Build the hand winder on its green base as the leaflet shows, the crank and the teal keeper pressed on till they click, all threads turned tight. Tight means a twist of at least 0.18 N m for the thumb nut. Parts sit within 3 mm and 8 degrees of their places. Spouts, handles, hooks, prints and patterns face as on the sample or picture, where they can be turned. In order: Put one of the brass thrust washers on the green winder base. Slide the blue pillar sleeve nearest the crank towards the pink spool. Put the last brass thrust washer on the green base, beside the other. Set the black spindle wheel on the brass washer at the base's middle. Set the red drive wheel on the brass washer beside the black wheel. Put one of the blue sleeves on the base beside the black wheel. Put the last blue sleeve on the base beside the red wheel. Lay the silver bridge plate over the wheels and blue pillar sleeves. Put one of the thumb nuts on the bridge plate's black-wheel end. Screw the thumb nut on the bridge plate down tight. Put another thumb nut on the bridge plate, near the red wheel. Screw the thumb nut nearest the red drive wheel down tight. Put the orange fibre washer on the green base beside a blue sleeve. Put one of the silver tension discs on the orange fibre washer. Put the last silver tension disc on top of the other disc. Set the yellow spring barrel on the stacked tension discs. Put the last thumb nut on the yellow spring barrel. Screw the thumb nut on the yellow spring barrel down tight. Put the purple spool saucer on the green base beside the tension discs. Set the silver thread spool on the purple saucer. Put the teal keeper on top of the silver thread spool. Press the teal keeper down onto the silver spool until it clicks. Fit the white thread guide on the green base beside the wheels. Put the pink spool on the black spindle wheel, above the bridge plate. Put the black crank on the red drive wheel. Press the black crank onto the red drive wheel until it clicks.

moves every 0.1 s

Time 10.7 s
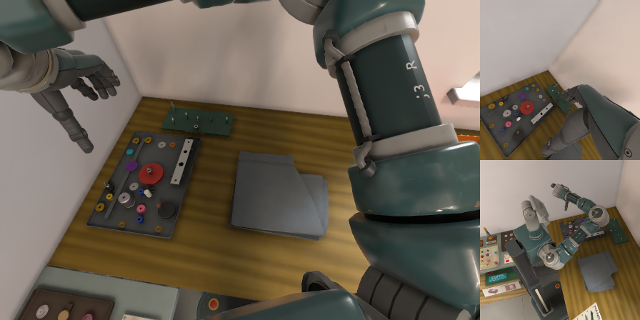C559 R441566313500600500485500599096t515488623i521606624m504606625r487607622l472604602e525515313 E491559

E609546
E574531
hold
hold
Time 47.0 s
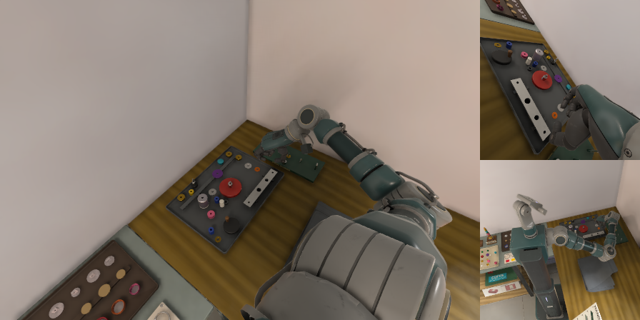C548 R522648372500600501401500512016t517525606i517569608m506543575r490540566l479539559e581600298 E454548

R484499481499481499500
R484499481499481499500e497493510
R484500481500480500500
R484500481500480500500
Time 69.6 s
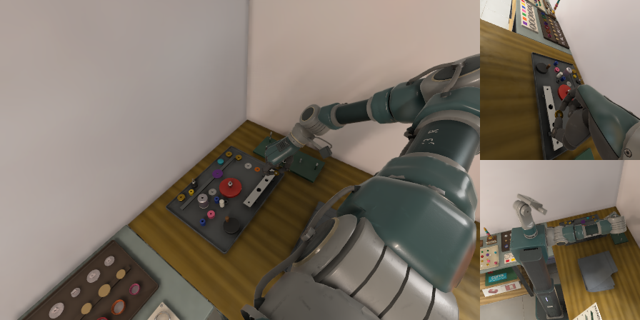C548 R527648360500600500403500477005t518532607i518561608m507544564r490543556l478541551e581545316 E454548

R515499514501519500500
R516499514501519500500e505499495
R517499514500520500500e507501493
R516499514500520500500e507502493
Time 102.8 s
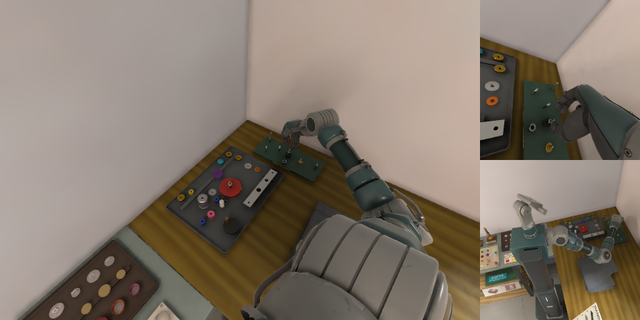C548 R543647396501600505469496595026t515527624i524567625m506568625r490540566l479540559e577609294 E454548

R459484473t500499500i500499500m499500500r501500500l500499500
R455496470t500503499i499498499m500498499r501500499
R454500470499500500500t500498501i500502501m500500501r500500501
R453500470t500501500i500499500
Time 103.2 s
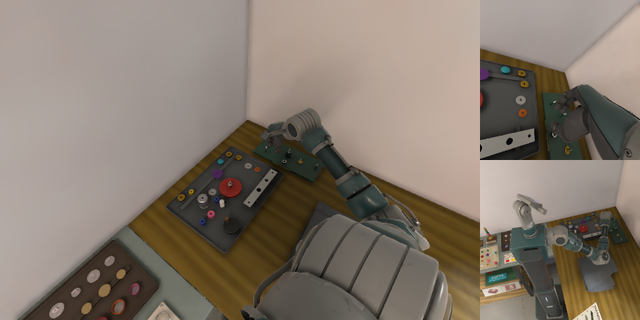C548 R525643385501600504469497595022t515529623i523565625m506567624r490540565l478539559e575613292 E454548

R453500470498500501500t500505499i500498500m500498500r500500498l501501498
R454501470t500499500i500501500m500499500r500500501l500501500
R455501470r500500501l500500501
R457502472499500500500t500496501
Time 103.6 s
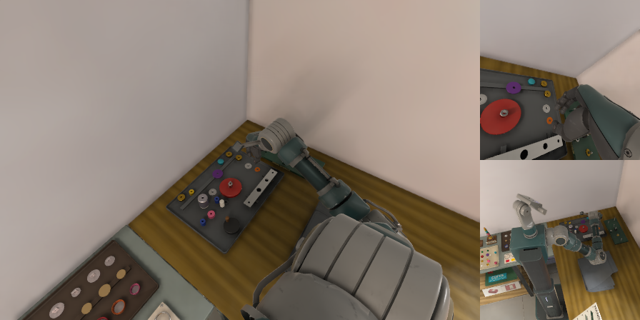C548 R506644373500600502469498595022t515529624i523566625m506566625r490540566l478539559e569618291 E454548

R462504475m500501500
R468505479
R475506483499500501500
R481508487
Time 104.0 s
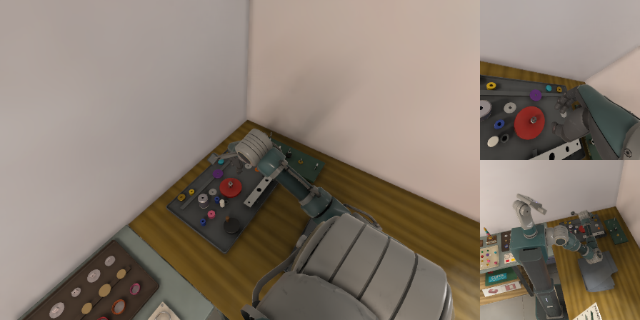C548 R492646364500600501470499595025t515527624i524567625m506567625r490540566l478539560e562622292 E454548

R486510490
R490514493
R495518496
R498520498
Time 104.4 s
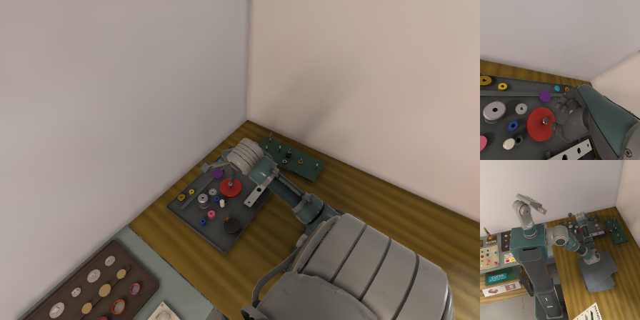C548 R487651362500600501469499595025t515527624i524567625m506567625r490540566l478539560e559625290 E454548

R500519498
R500514499
R500507499
hold
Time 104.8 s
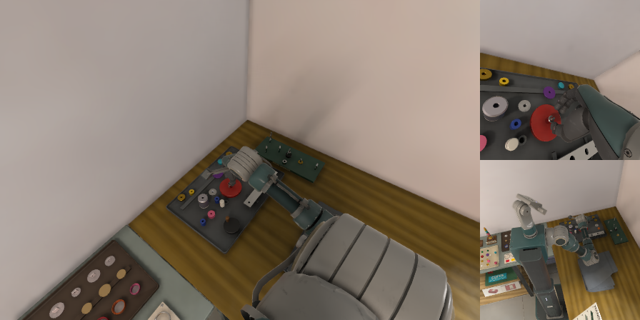C548 R487657362500600501469499595025t515527624i524567625m506567625r490540566l478539560e559626288 E454548

hold
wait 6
R500505497
R500510497499500499500
R500513497
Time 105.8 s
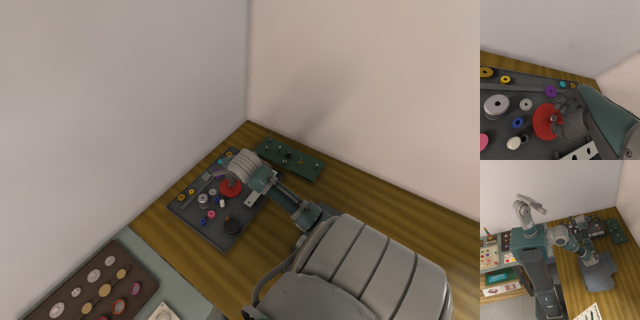C548 R487660361500600500469500595025t515527624i524567625m506567625r490540566l478539560e559627287 E454548

R500512499500500500500
R500510498
R500506499
R500503499
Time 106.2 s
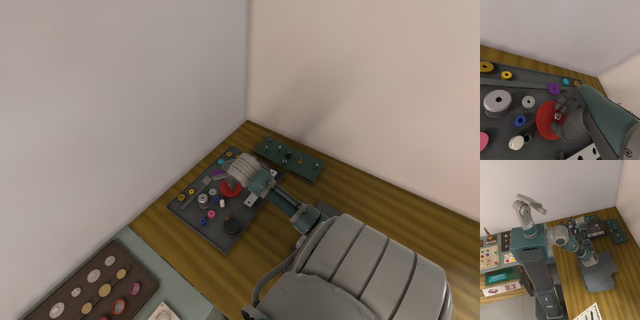C548 R487664361500600500469500595025t515527624i524567625m506567625r490540566l478539560e558627285 E454548

hold
hold
Rt500502500i500497500m500498500
Rt500505500i500495500m500496500
Rm500496500
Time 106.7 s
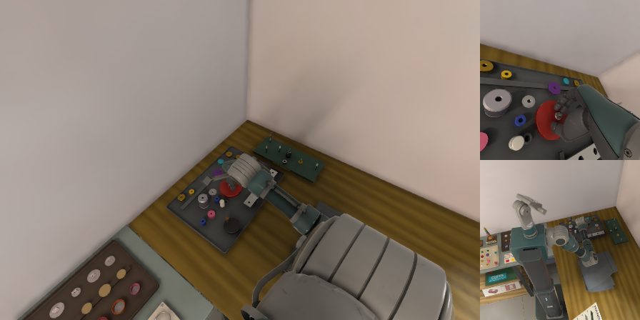C548 R487664361500600500469500595021t515529624i524565625m506565625r490540566l478539560e558627285 E454548

Rt500504500i500495500m500496500
Rt500503500i500495500m500496500
Rt500504500i500495500m500496500
Rt500499500i500495500m500496500
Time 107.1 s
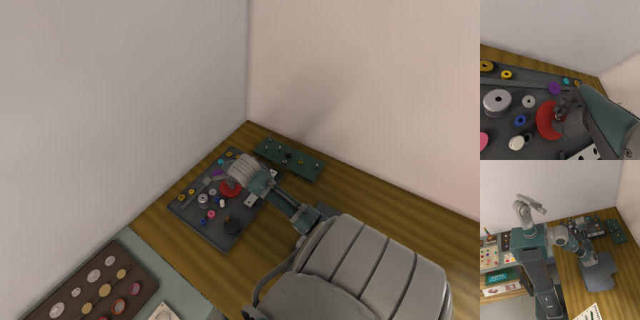C548 R487664361500600500469500595012t515532624i524559626m506560625r490540566l478539560e558627285 E454548

Ri500499500m500496500
Rm500496500
Rm500495500
Rm500495500
Rt500505499i499496499m500499499r500500499
Rt501512497i499493498m500497497r500500497l501501498
Rt501513497m500496497
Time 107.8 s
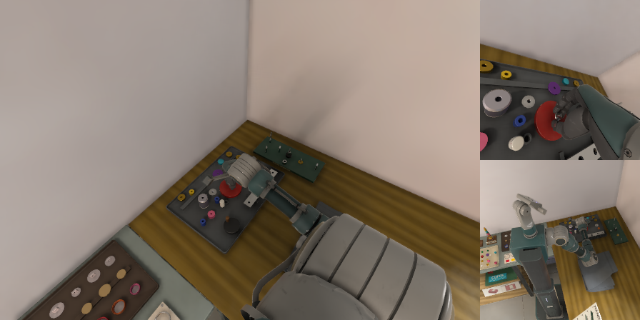C548 R487664361500600500469500595009t515532624i524557626m506555625r490540566l479539559e558627285 E454548

Rt501513496i499493497m499494497r500500497l501501497
Rt501513496i498492497r500500497l501500497
Rt501514495i498491497m499493497r500500497
Rm500494498r500500497l500500498
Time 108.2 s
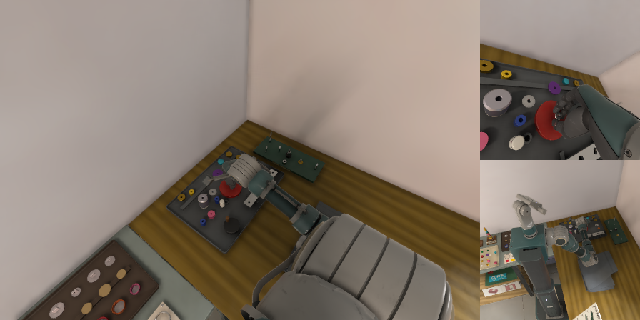C548 R487664361500600500469500595007t515534624i524557625m505554624r490540562l479540556e558627285 E454548

Rt502514496m500495498r500500497l500500498
hold
R499493498m500496498r500501497l500501498
R499485498
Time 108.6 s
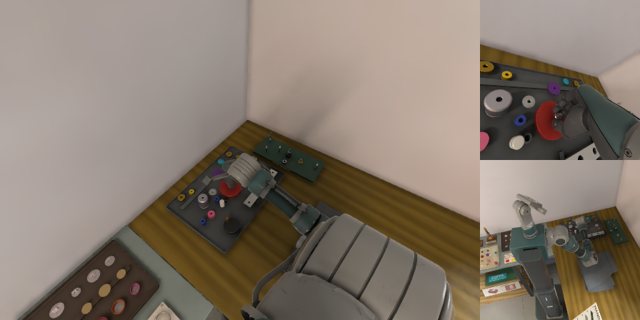C548 R487663361500600500469500595006t515534624i524557626m506553624r490540558l479540553e558627285 E454548

R500473499t501515495i498489496l500501498
R502463499t501513495r499501499l500501498
R507454502t502516495m500496498
R515453505t503517494i497488495m500495497r500501499
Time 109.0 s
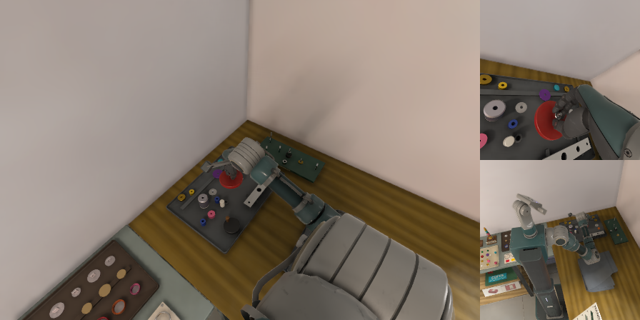C548 R489647362500600500470500595005t514535624i525557626m506553624r490541557l478541551e560625290 E454548

R529464511t503519493i496486495m500494497r500501499
R541478516i496486494
R549490519t504520492i496485494m500494497r500501499
R550496520t504520493
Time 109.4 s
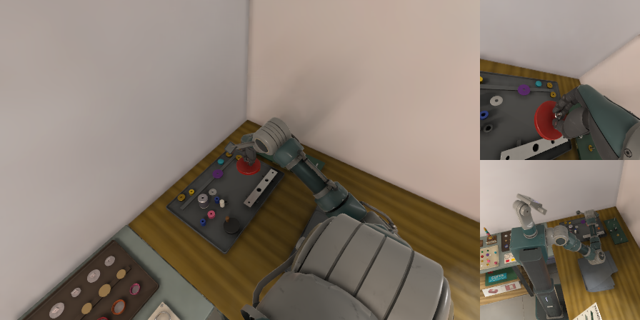C548 R507640369500600499469500595005t515535624i524557626m506552624r490542556l478542551e568619291 E454548

R550499520
R550498520e521487492
R551498521
R551498521
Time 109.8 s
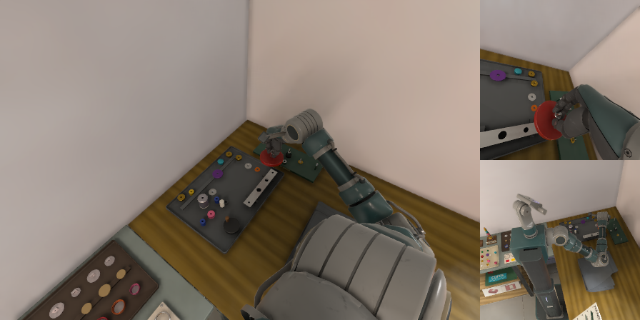C548 R528640378500600499470501595005t515535624i524557626m507552624r490543556l478542551e576614288 E454548

R550500520
R548500519
R544502518m499495498
R538503515
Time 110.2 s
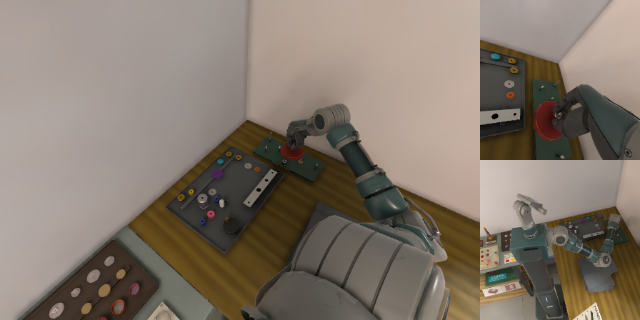C548 R547641386500600499470501595005t515535624i524557626m506552624r490543556l478542551e580610287 E454548

R530505511
R523506509
R517509507
R512511505501500500500
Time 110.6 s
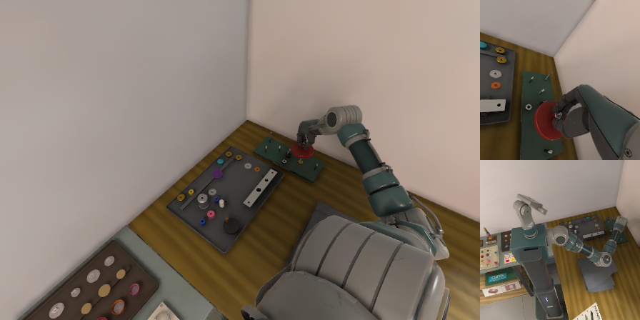C548 R557644390500600499470501595005t515535624i524557626m506552624r490543556l478542551e581609288 E454548

R507516502
R503520500
R500520499
R499516499i497483493m500496498
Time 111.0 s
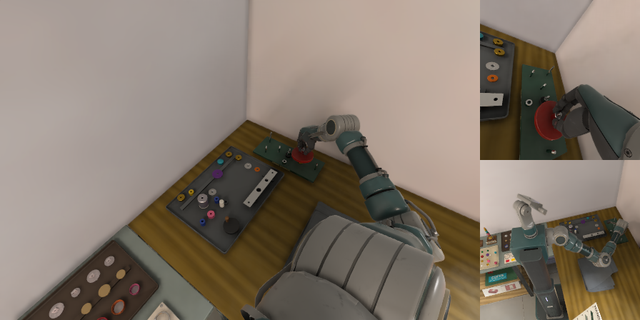C548 R558653391500600500469500595005t515535624i524557626m506552624r490543556l478542551e579610288 E454548

R499510499
hold
hold
R500498498
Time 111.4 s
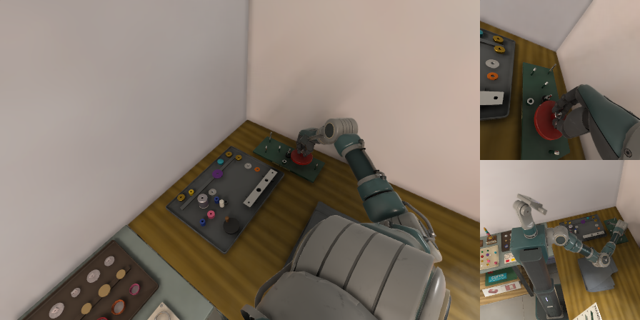C548 R558655391500600500469500595004t514536624i526557626m506552624r490543556l478542551e578611287 E454548

hold
hold
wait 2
Rt505520493i495483493m500496499
hold
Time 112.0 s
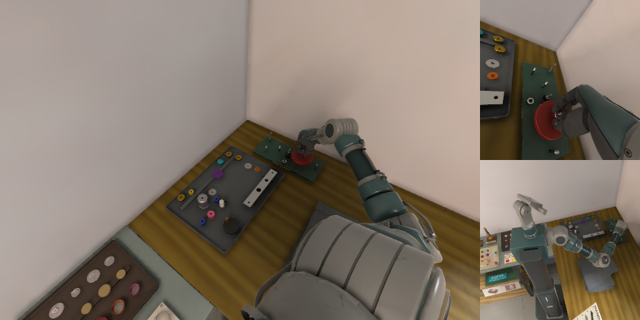C548 R558655390500600500469500595004t514536624i526557626m506552625r490543556l478542551e579611287 E454548

hold
R501503500501500501500
R502506500501500503500t506520492i494482492
R502507500501500503500
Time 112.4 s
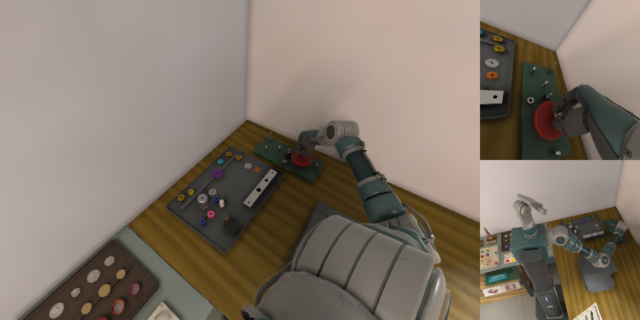C548 R559657391497600501470499595004t514535624i524557626m506552625r490543556l478542551e578612287 E454548

R501504501
R500504500i497482493m500498499
R499503499
hold
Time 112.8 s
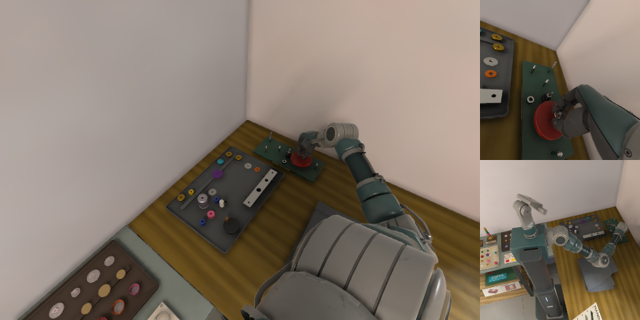C548 R559658391497600501469498595004t516536624i525558626m506552625r490543556l478542551e577613287 E454548

Ri495481491
hold
hold
hold
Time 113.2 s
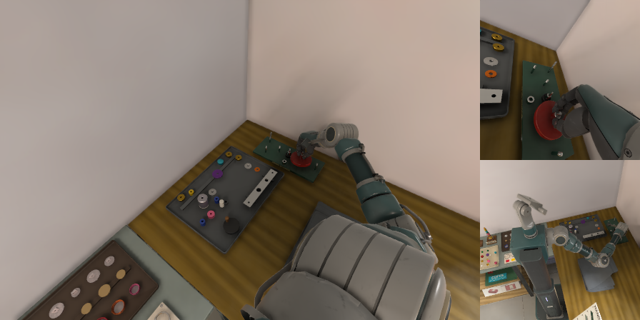C548 R559659391497600501469498595004t515536624i526557626m507552625r490543556l478542551e577613287 E454548

R500502499
R500505499
R500507499
R499506499
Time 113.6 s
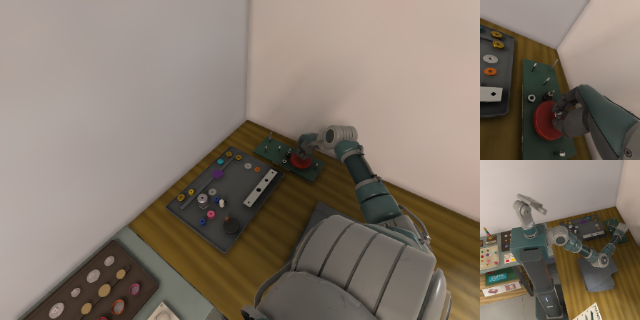C548 R559661391497600501469498595004t515536624i526557626m507552625r490543556l478542551e577613287 E454548

R499504499
hold
hold
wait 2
R500500499t507520492
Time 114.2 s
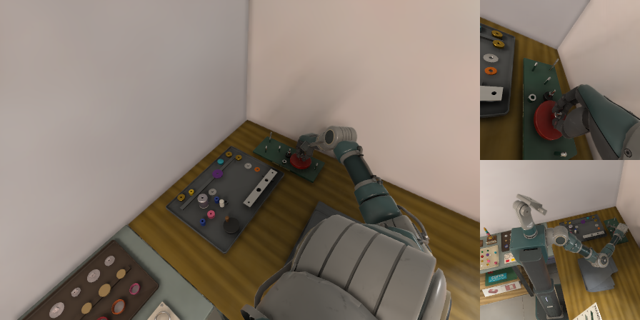C548 R559662391497600501469498595004t515535624i526557626m507552625r490543556l478542551e576614287 E454548

Rt505515495i495486495m500499500
Rt502505499i498495499
Rt500499500i501500500m500501500
Ri501501500m500502500
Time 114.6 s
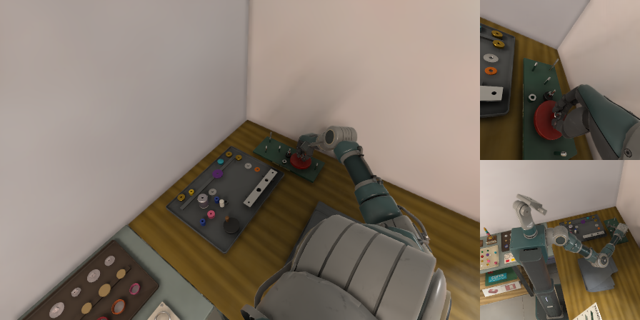C548 R559662391497600501469498595006t516534624i525558627m506552625r490543556l478542551e577614287 E454548

Rt499499499i500502499m500503500
R499499499t499498499i500502499m500504500
Rt500495500i500506499m500508500r500499501l500499501
Rt500493500i499507499m500511500r500497503l501498503
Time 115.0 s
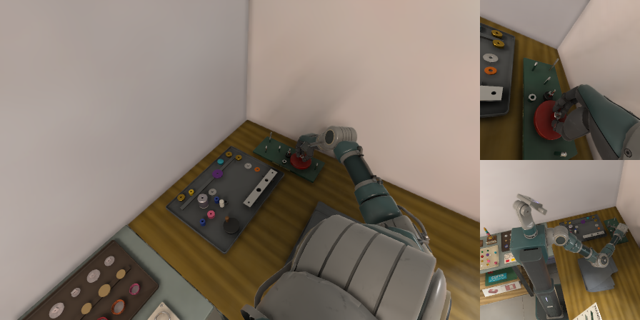C548 R559662391497600501469498595012t515531624i526561625m506556625r490542556l478541551e577614287 E454548

Rt500495501i498505500r500498506l501498505
Rt500499500r500499504l500499504
Rr500500503
Rt500502500r500501504l500500502
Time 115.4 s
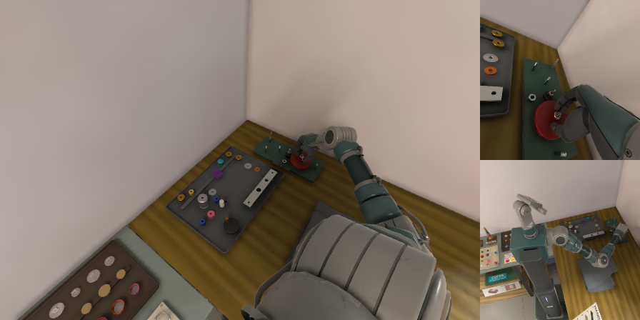C548 R559662391497600501469498595023t515527624i524566625m507565625r490540561l478539556e577614287 E454548

hold
hold
R499492499r500500502l500500502
R499484499t500497500i500503500m500503500
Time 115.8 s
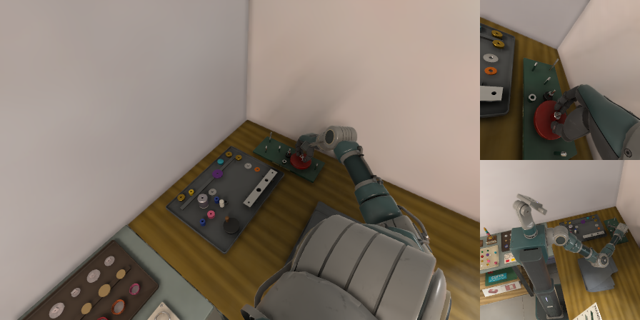C548 R559661391497600501469498595022t515528624i524566625m507565625r490541565l478539557e577613287 E454548

R497471497
R493463494500501500500r500499501l501500501
R480463488500504499500
R466470480500507499500
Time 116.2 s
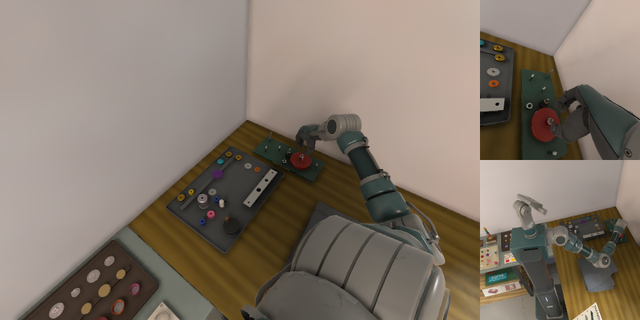C548 R557649390497600502471498596028t515525624i524568625m507568625r490540566l479539559e579611286 E454548

R455483474499510500500
R450494472499511500500
R448500472499511500500
R448500472499511500500
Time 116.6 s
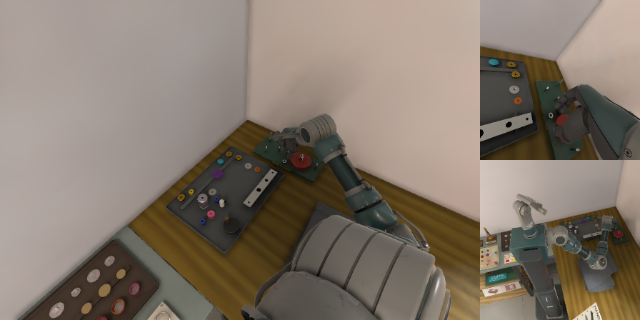C548 R536643379498600501487498599028t515525624i524569625m507568625r490540566l479539559e575617283 E454548

R449500471499512500500
R449500471500512500500
R449501472500511500500
R449501472499511500500
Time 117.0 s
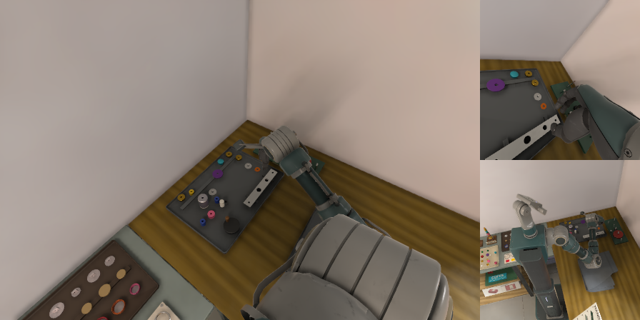C548 R514643367499600502503498600028t515525624i524569625m507568625r490540566l479539559e565624283 E454548

R449500472499511500500
R449500472499511500500
R451502472499511499500e460513509
R454503474499510499500
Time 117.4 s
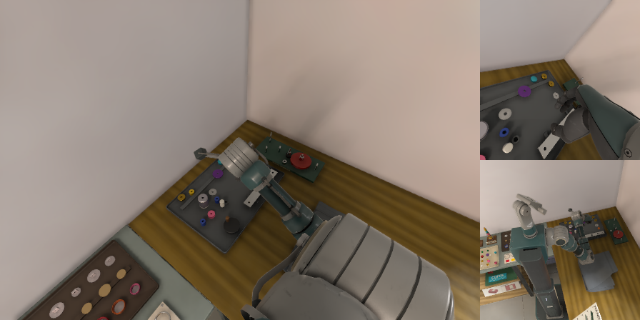C548 R493643356500600501520499598028t515525624i524569625m507568625r490540566l479539559e549631287 E454548

R462504478499509500500
R469506482499507500500
R476507486500505500500
R482509489500504500500
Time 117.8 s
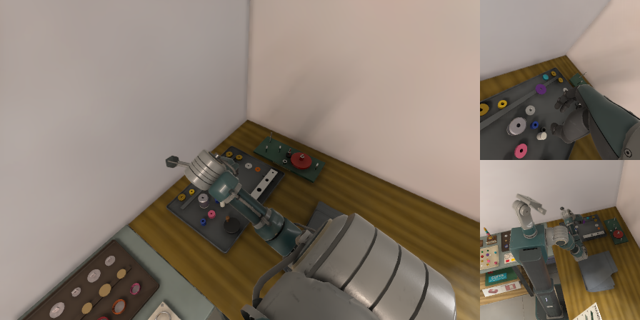C548 R479645348500600500530499595028t515525624i524569625m507568625r490540566l479539559e536634287 E454548

R489513493
R494517495499501500500
R497519497
R499519498
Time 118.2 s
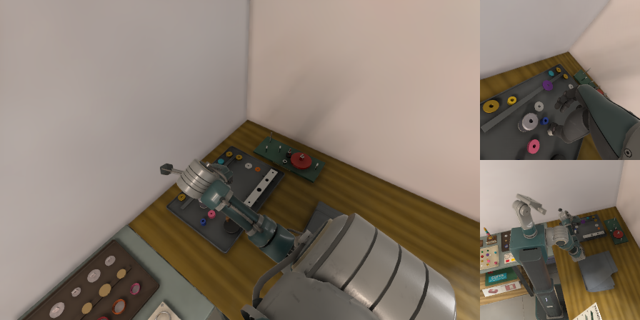C548 R476652347500600500533500595028t515525624i524569625m507568625r490540566l479539559e533636284 E454548

R500512499
hold
hold
hold
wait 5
